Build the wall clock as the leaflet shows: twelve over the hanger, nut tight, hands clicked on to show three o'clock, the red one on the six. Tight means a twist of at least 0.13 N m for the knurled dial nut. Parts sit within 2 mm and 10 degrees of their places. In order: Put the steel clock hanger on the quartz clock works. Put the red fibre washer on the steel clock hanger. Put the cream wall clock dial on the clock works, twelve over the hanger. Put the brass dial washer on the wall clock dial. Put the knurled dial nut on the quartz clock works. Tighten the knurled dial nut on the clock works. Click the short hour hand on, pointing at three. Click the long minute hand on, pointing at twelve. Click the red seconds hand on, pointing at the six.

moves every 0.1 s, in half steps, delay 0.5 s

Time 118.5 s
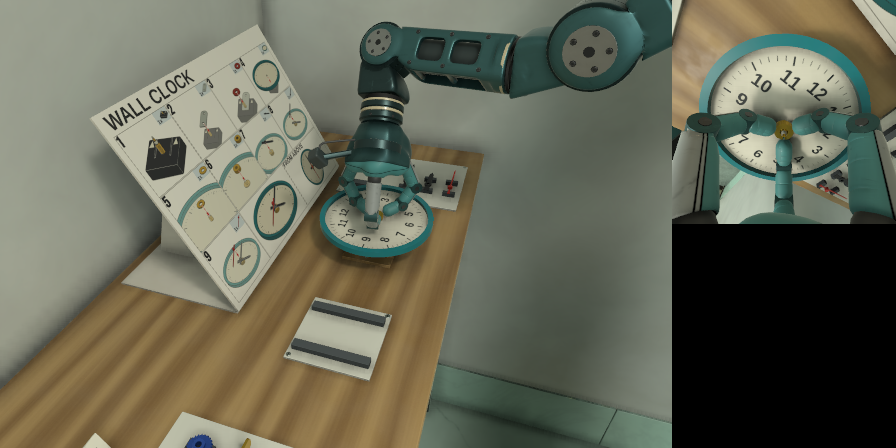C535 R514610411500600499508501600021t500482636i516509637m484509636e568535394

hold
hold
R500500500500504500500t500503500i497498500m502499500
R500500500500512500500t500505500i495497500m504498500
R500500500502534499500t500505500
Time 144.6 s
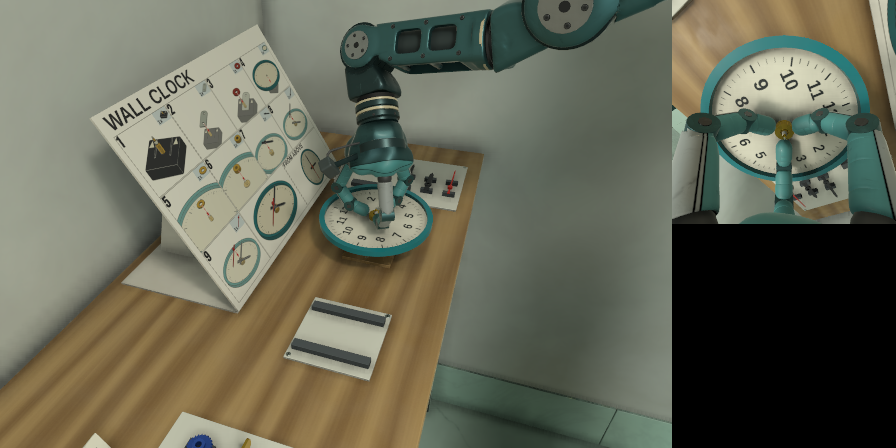C535 R514610411500600500484500599022t500481637i516509637m483510637e563529395

R499500498500612500500
R500500500500612500500
R500500500500612500500
R500500500500610500500
R499500498500608500500
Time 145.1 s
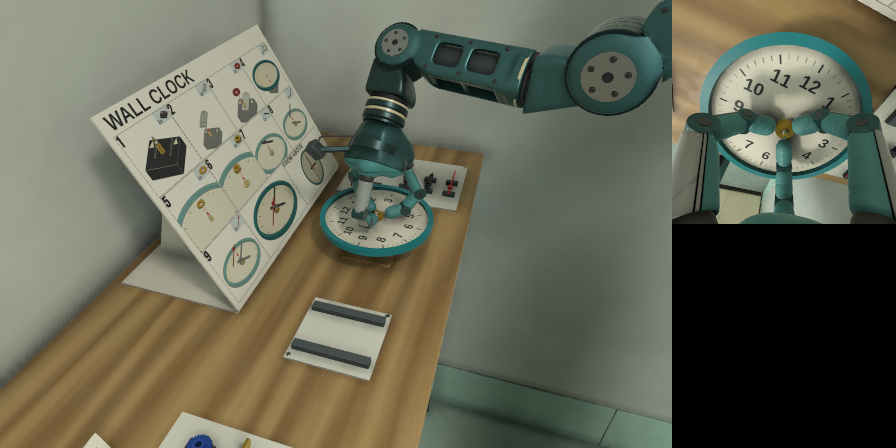C535 R514610411500600500556500583022t500481637i516510637m483510637e576545389

R499500498501580502500
R499500498501538502500
hold
hold
hold
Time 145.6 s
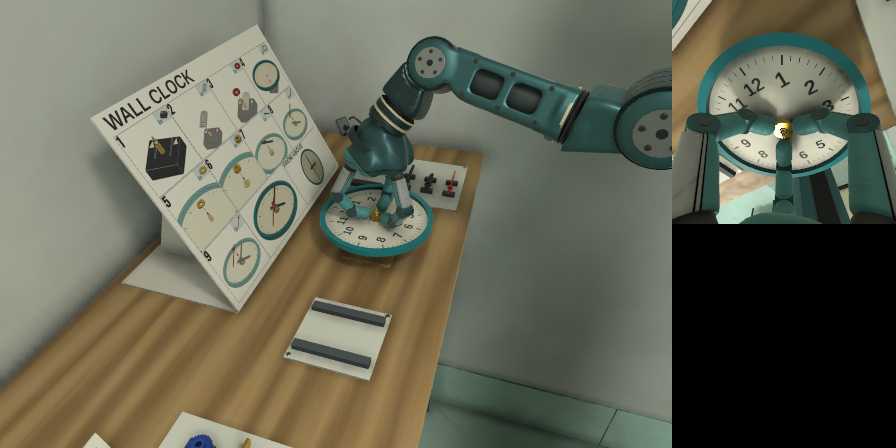C535 R514610411500600499599499488022t500481637i516509637m483510637e589557376

hold
Rt500505500i496498500m504498500
Rt500506500i495497500m505497500
hold
Rt500499499i500500499m505497499
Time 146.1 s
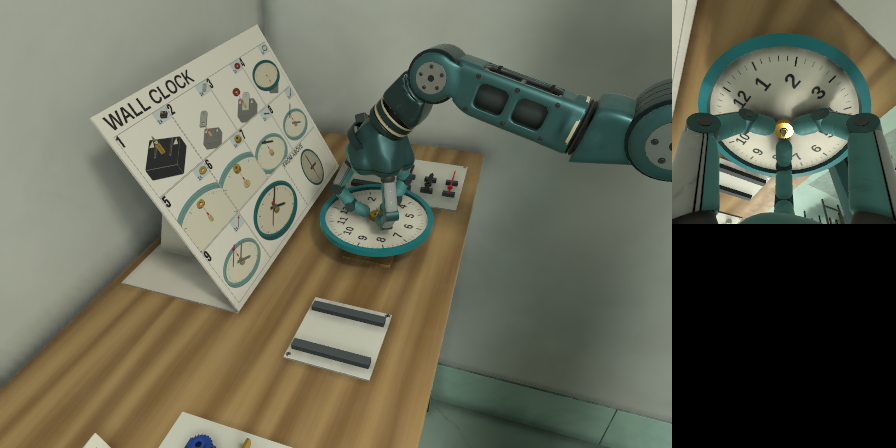C535 R514610411499600500596500471022t500481637i516509637m483510637e589557375

Rt500501498i498499498m501499499
Rt500504497i494496496m505497497
Rm504498497
hold
hold
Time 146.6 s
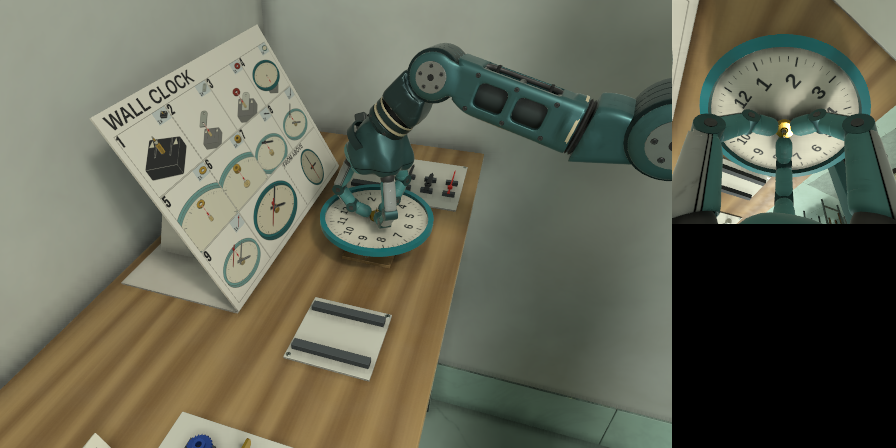C535 R514610411499600500596500471015t500484638i514508638m487508637e589557375

R500504500
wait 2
Rm504497497
hold
R503506501t500505498i493495496m505497496
hold
Rt500506497i492495495m506496495
Ri491494494m507496494
Rt500507496i491494494m508495494
Ri490493494
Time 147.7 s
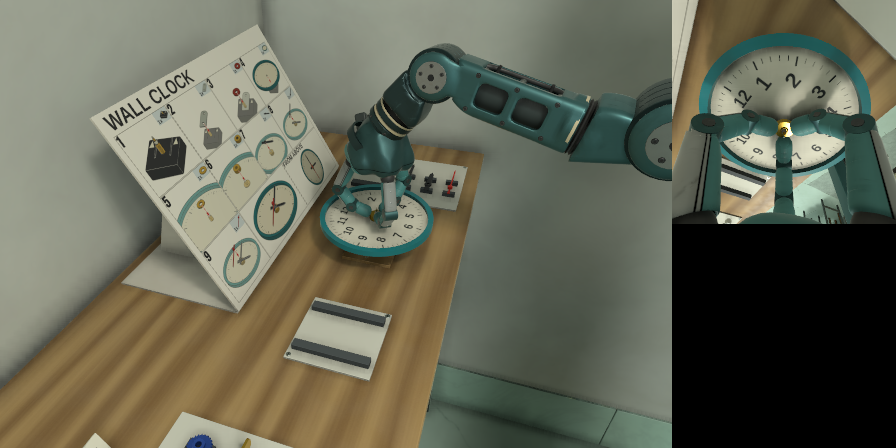C535 R514610411499600500596501472015t500484637i514508637m488507636e589557375

Rt500508496i489493493m509494493
Rt500509495i489492492m510494492
Ri488492492
Ri488492491m511493491
Rt500510494i487491490
Ri486491490m512492490
Rt500511493i486490489m513492489
R500506500499498498500i485490489m514492489
R500506500499484498500t500512493i484490488m514491488
R502506499499466498500t500512492i484489487m515491487
R503506501500446500500t500513492i483489487m516491487
R503506501500430500500i483489486m516490486
R503506501500412500500t500514491i482488485m517490485
R503506501499398498500i482488485
R502506499499388498500t500515490i481488484m518489484
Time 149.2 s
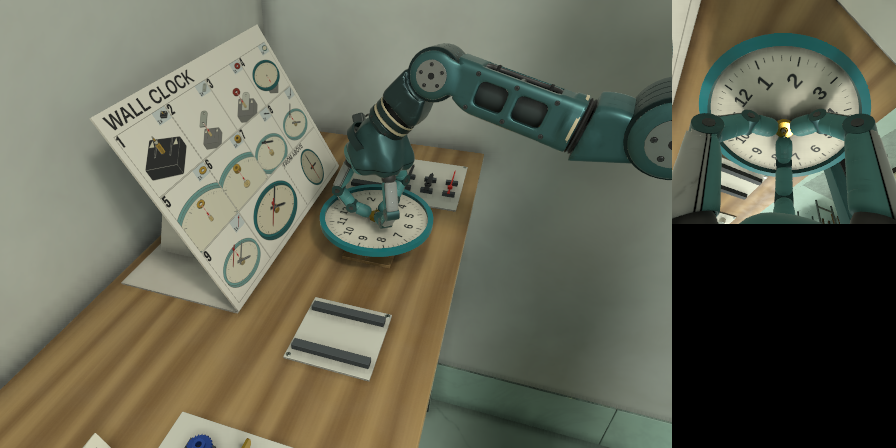C535 R514610411500600500598500482015t500484637i514508637m487507636e589557376

R502506499500384500500i481487483
R502506499498382501500i480487483m519489483
R502506499498382501500t500516489i480487482
R501506497497400499500i480487482
R501506497499422498500i480487482
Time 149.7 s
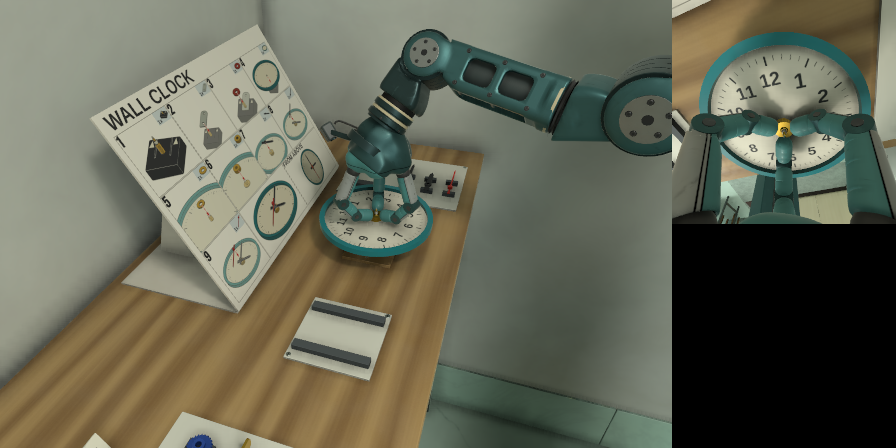C535 R514610411500600500588500548015t500484637i514508637m487507636e585554382

R502506496499454498500i480487482
R502506496500480500500i480487482
Ri480487482
Ri480487482
R500500500500500500500i480486482
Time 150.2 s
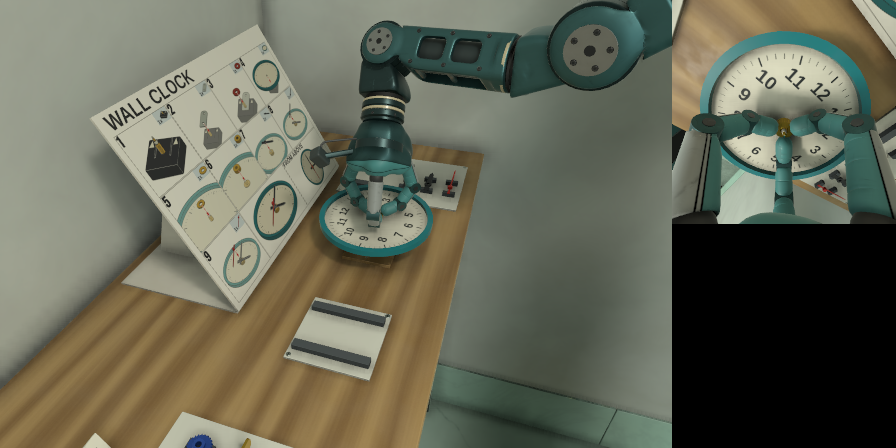C535 R514610411500600500506500600015t500484637i514508637m487507636e568536393

Ri480486482
Ri480486482m519488482
Ri480486482m519488482
Rt500515489i481487483m518489483
Rt500508495i490493493m510494493
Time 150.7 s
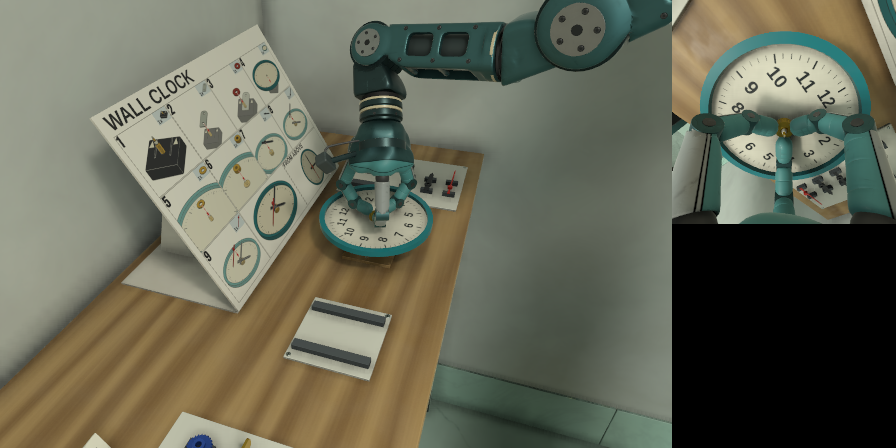C535 R514610411499600500498500600015t500484637i514508637m487507636e567534394

Rt500499500i499500500m501500500
Ri501500500m499500500
Rt500498500i502501500m498501500
Rt500497500i502501500m497502500
Ri503502500
hold
Ri501501500m498501500
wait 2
